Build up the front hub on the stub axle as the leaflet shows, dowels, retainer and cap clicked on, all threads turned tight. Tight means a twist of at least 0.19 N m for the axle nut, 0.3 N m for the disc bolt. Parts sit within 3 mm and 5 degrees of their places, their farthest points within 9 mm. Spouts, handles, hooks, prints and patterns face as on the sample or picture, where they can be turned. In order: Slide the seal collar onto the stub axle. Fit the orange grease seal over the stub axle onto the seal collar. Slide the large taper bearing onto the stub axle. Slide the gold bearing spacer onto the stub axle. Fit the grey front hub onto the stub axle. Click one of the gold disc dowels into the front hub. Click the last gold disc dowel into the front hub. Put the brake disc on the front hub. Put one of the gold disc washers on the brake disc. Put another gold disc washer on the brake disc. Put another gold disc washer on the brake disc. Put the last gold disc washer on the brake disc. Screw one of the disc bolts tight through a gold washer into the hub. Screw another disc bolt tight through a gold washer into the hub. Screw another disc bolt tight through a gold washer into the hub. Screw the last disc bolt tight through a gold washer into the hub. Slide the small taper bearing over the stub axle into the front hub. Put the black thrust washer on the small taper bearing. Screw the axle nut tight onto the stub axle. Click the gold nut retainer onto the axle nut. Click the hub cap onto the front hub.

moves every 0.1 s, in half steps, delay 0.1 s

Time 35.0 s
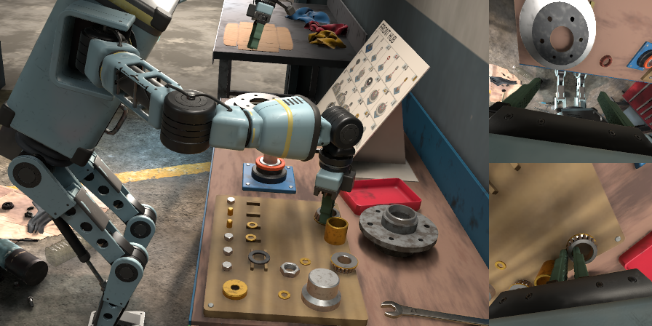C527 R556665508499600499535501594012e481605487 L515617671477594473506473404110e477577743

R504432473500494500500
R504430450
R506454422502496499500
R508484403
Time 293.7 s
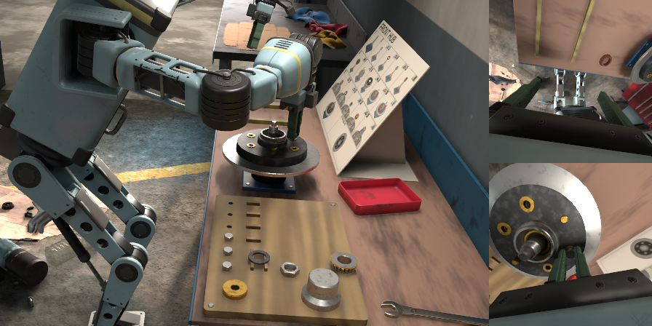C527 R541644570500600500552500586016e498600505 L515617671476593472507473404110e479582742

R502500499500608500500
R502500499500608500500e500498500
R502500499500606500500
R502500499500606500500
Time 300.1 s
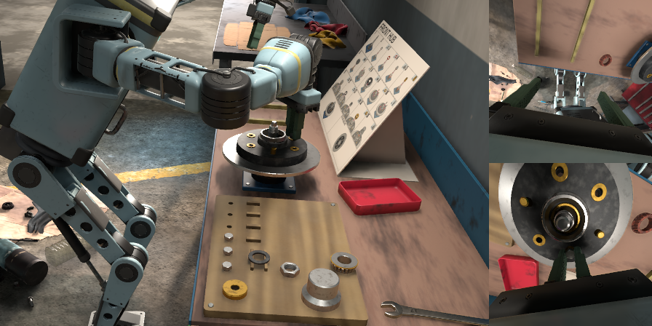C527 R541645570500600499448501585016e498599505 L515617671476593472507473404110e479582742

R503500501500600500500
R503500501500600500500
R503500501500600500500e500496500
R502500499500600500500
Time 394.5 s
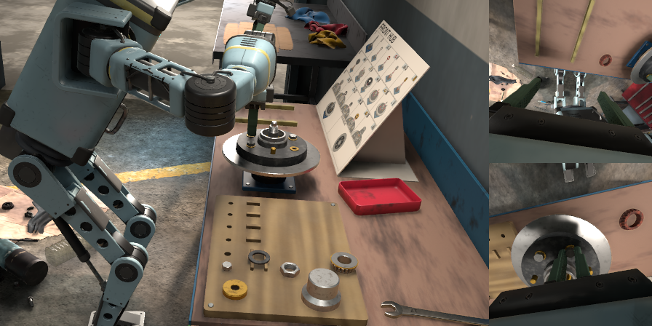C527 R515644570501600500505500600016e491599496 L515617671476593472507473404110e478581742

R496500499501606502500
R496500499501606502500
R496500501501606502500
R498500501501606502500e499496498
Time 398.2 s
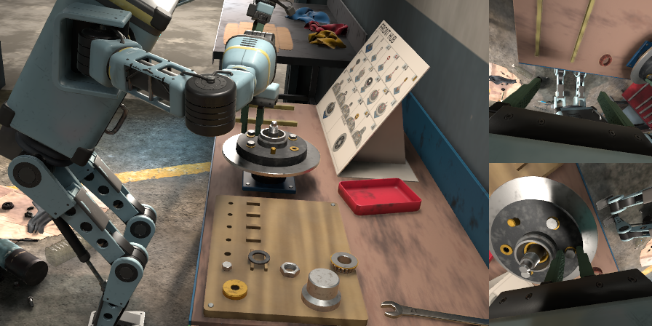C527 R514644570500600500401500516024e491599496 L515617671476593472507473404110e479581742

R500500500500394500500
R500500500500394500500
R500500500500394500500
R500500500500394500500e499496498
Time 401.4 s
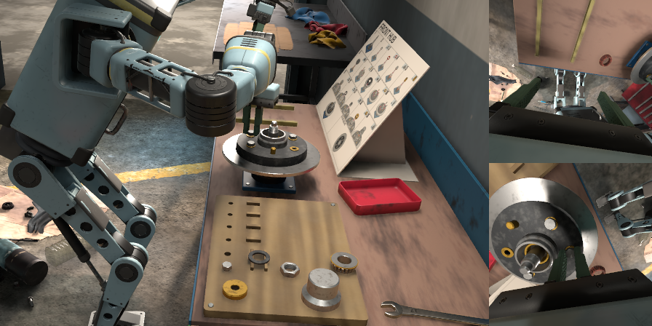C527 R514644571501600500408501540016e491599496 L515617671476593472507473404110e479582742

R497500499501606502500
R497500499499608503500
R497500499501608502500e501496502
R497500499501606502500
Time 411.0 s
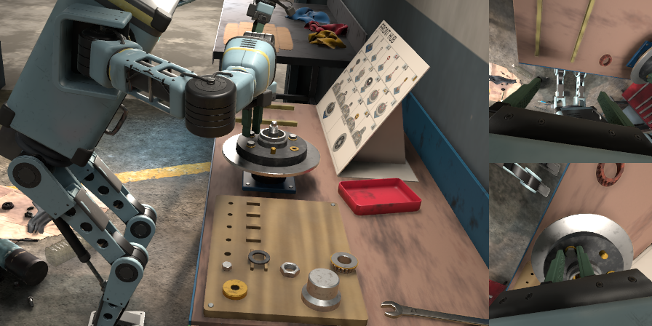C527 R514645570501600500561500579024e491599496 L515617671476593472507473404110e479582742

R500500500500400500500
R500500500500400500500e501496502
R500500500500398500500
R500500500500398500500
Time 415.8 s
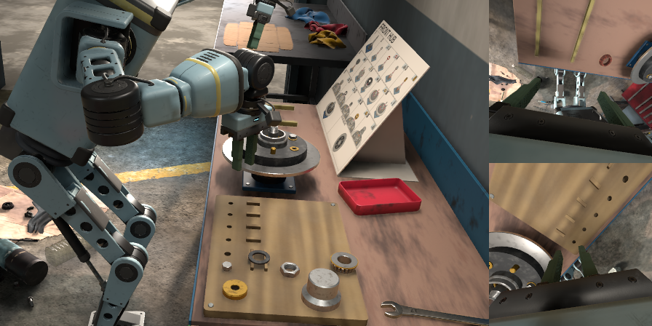C527 R509643518499600500437499422031e451595471 L515617671476593472507473404110e478581743

R490526394499492498500
R490526394500492500500
R491526396498492501500
R491526396498492501500
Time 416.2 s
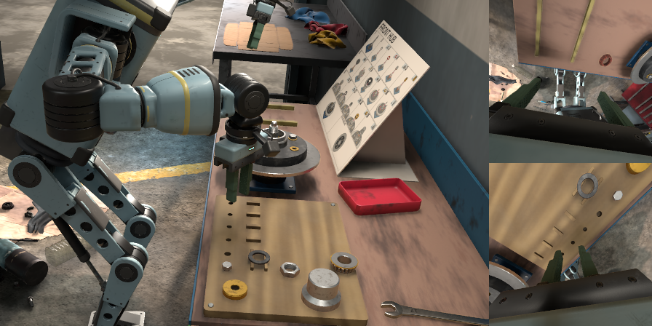C527 R507649495500600500442500419031e435594468 L515617671476593472507473404110e478581743

R489526396500492500500
R489526398500494500500e474500498
R491524404497494499500e482502497
R494518424497494499500e491502499
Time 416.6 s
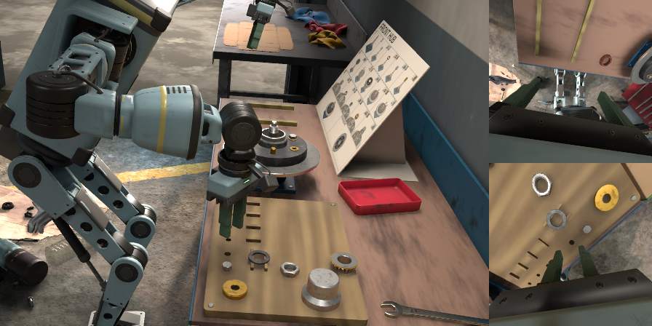C527 R505655473499600500446500416031e428592468 L515617671476593472507473404110e479582743

R495512447500496500500
R497508473500498500500
hold
R500500500
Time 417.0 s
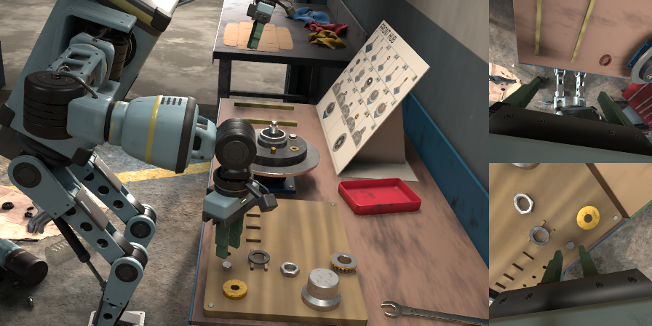C527 R504658463499600500449500414031e427593468 L515617671476593472507473404110e479581742

hold
hold
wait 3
R500506500500494500496
R500514500500486500500
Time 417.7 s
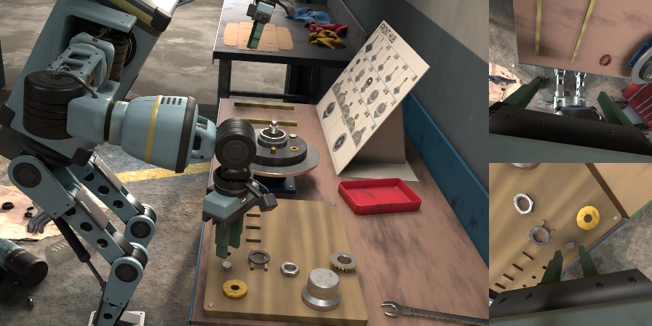C527 R504658463500600500449500414030e427593468 L515617671476593472507473404110e479581742

R500522500500480500500
R500524500500478500500
R500526500500482500500
R500526500500490500500
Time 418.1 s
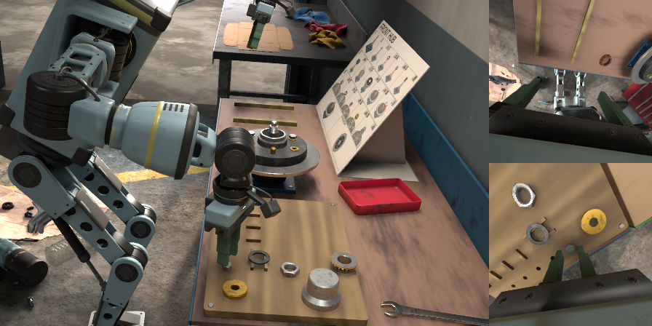C527 R504663463499600500462500407027e428593468 L515617671476593472507473404110e479581742

R500520500500496500500
R500514500
R500508500
hold
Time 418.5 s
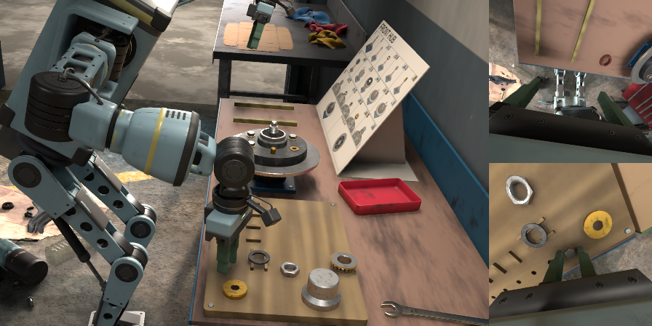C527 R504667463499600500465500406027e429593468 L515617671476593472507473404110e479581742

hold
R501500502500500500473
hold
hold
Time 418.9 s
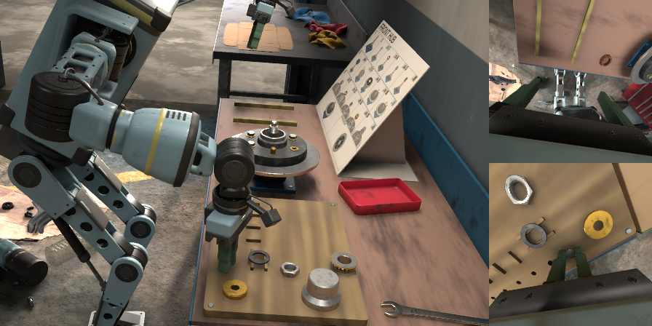C527 R504667463499600500465500406017e429593468 L515617671476593472507473404110e479581742

hold
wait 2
R500480500
R501458502500496500500
R504444511500488500500
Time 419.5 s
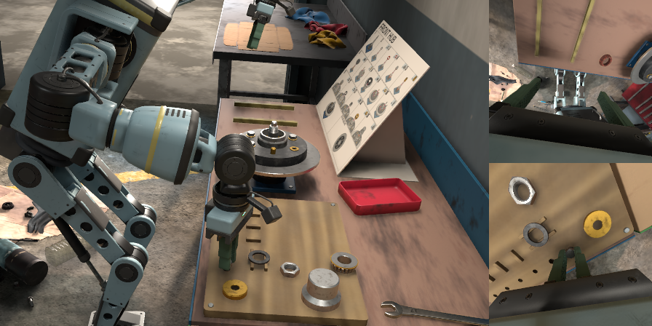C527 R505664463499600500465500406016e428593468 L515617671476593472507473404110e479581742

R511440528500480500500
R526452559500474500500
R535468587500472500500
R541474598500470500500
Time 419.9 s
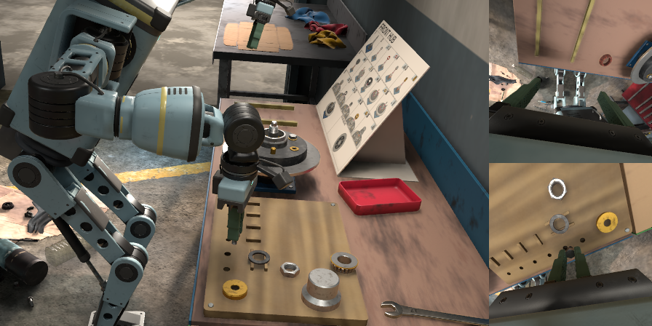C527 R508653473500600500481500402016e429593468 L515617671476593472507473404110e479581742

R542476600500470500500
R540476601500468500500
R539476599500468500500
R539476599501470502500e572500514
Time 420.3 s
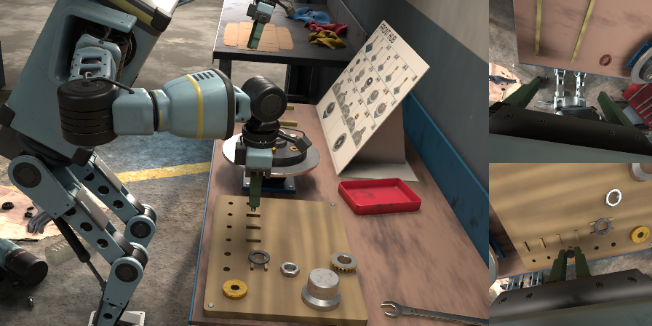C527 R517647494500600499505499400016e441595469 L515617671476593472507473404110e479581742

R539476599501470502500e579498522
R542472600500470500500
R540476601502470499500
R538476597502468499500
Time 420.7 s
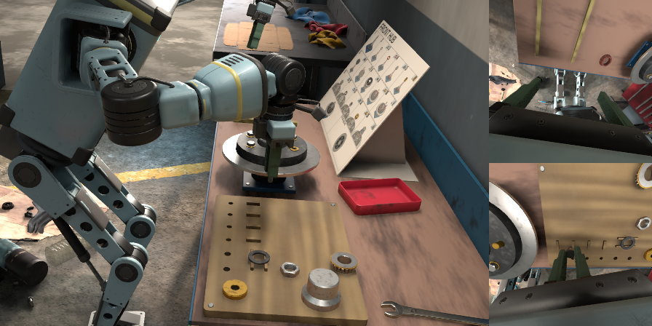C527 R526641516500600499527499404016e459596473 L515617671476593472507473404110e479581742

R538478595500468500500
R537480593500472500500
R537482591500474500500e572492552
R537486591502474499500e570490557
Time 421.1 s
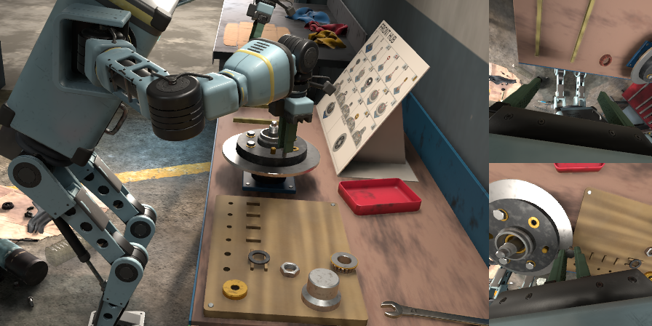C527 R534637537500600499549499413016e476596483 L515617671476593472507473404110e479581742

R536492589501476497500e564494559
R527500569500482500500
R518502542500488500500
R508504518
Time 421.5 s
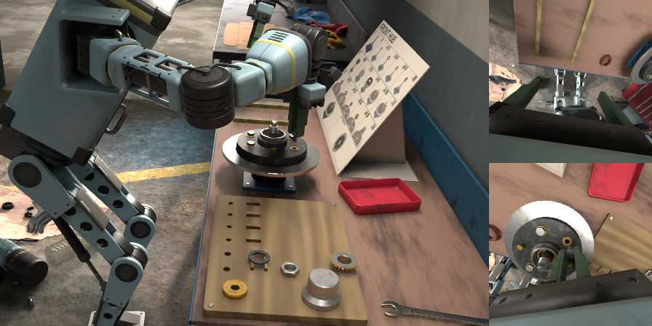C527 R541635554500600499562499421016e490595495 L515617671476593472507473404110e479581742

hold
hold
hold
hold
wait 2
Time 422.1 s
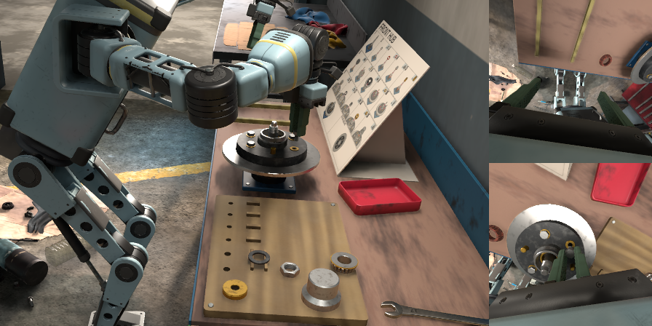C527 R541636555500600499563499422016e492595496 L515617671476593472507473404110e479581742

R498510501
R496522499
R497528499
R500528500
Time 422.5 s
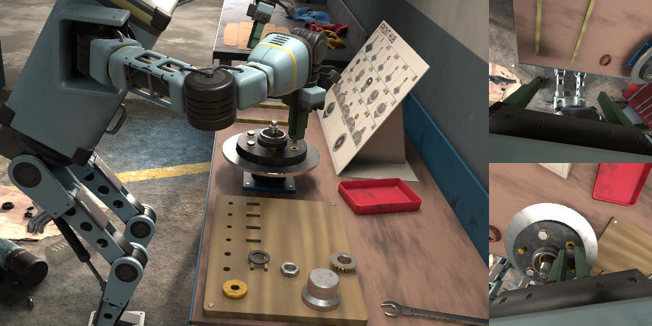C527 R541639555500600499563499422016e491596496 L515617671476593472507473404110e478581742

R500524500
R500520500
R500512500
R500504500
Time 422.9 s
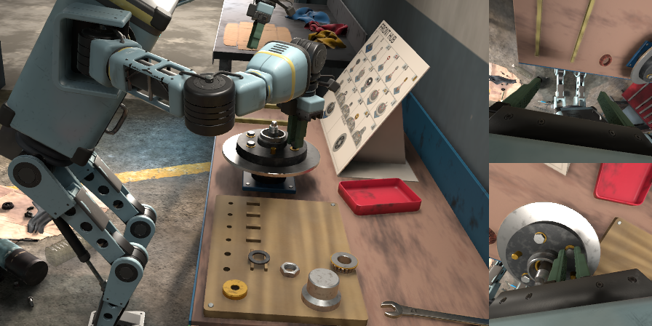C527 R541643555500600499563499422016e491599496 L515617671476593472507473404110e478581742

R500504500
hold
R500504500500506500500
R500504500500542500500
R500504500500580500500
R500504500500598500500
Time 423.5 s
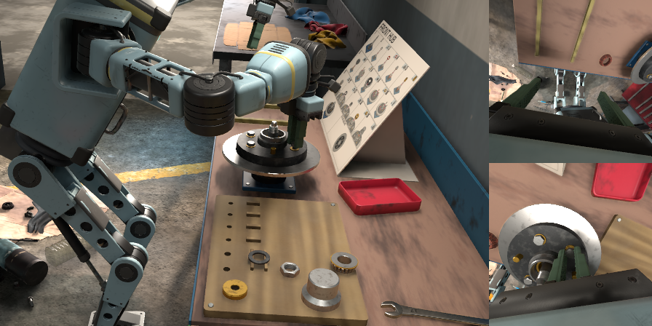C527 R541643555500600499552499415016e491599496 L515617671476593472507473404110e478581742

R500504500500602500500e499496498
R500504500500602500500
R500504500500602500500
R500504500500604500500
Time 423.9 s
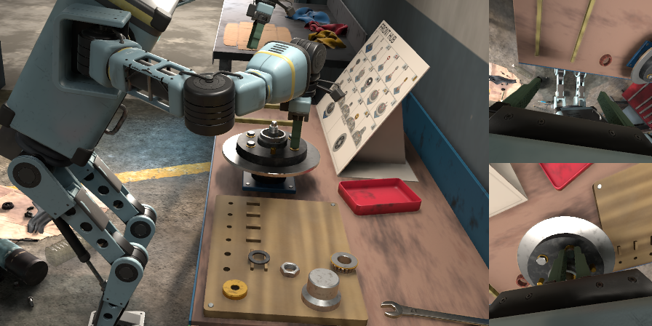C527 R541643555500600499480499402016e491599496 L515617671476593472507473404110e479582742

R500504500500604500500
R500502500500602500500
R500502500500602500500
R500502500500604500500
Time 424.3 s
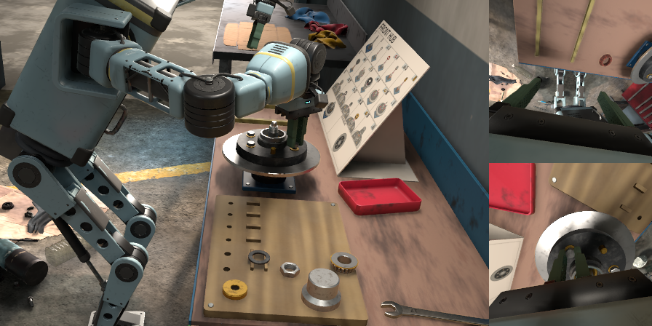C527 R541643555500600499418500443016e491600496 L515617671476593472507473404110e479582742

R500502500500604500500
R500502500500602500500e500498500
R500502500500600500500
R500502500500602500500
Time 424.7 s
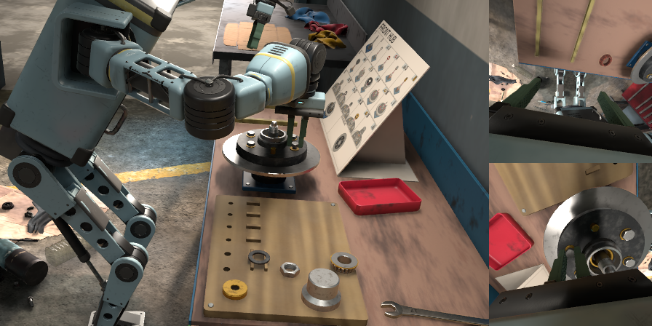C527 R541643555500600499402501517016e491600496 L515616671476593472507473404110e479581742

R500502500500602500500
R501502502500602500500
R501502502500602500500
R501502502502600499500e500498500
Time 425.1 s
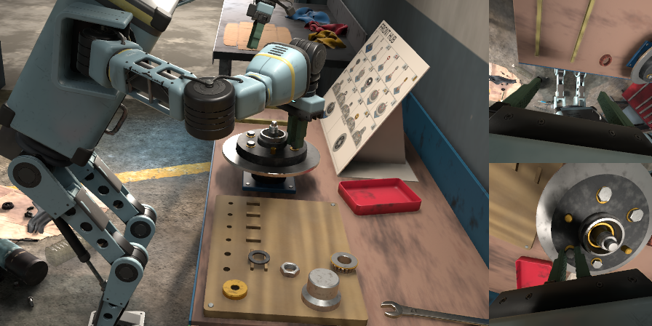C527 R541643555500600499441501581016e491601496 L515617671476593472507473404110e479581742

R501502502502600499500
R501502502500602500500
R501500502500602500500
R501500502502602499500
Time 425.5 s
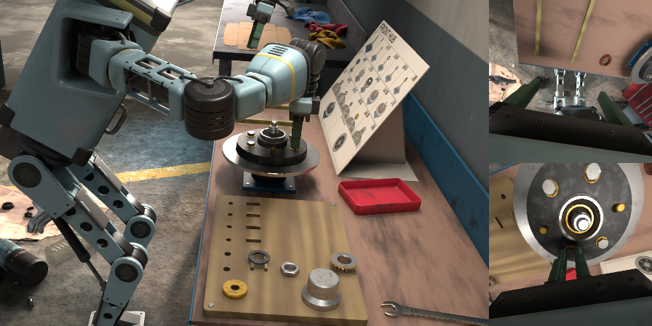C527 R541644555500600499514501599016e491601496 L515617671476593472507473404110e479581742

R501500502502602499500
R501500502500602500500
R501500502500600500500e500498500
R501500502502600499500
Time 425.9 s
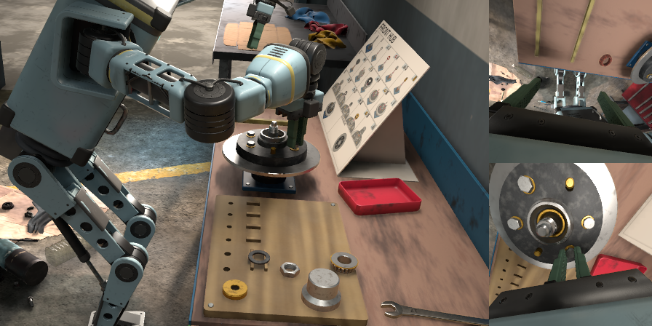C527 R541644555500600499579500561016e491602496 L515617671476593472507473404110e479581742

R501500502502602499500
R503500501500602500500
R503500501500594500500
R503500501500560500500
